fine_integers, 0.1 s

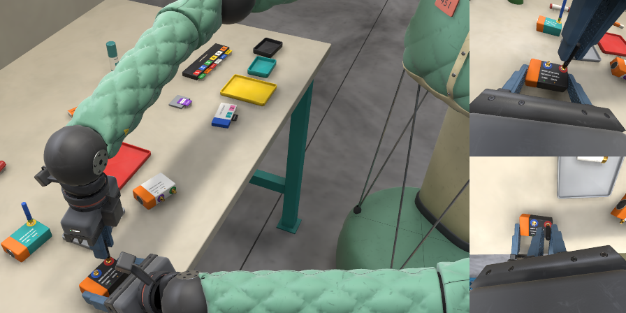R 1020 102 67, -1 1 -100, -64 -77 0, 16. L 1031 136 20, 45 -78 -44, -87 -50 0, 74. Camera 1069 692 761, -34 -66 -67, -89 46 0
102003,10184,6725,-29519,10660,189,1631,103075,13618,1958,19840,-11530,12363,7437

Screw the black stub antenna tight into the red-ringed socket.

102029,10191,6714,-31182,3142,193,1631,103089,13588,1935,19838,-11542,12370,6441
